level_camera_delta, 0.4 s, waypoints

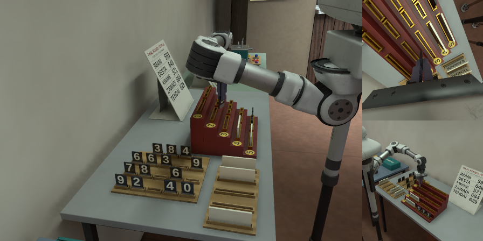R 145 446 1162, 0 100 -1, 81 0 -59, 5. Base. Camera 664, -2 43 90, 100 4 0

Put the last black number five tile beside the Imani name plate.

R584546580501460500495 B500500500
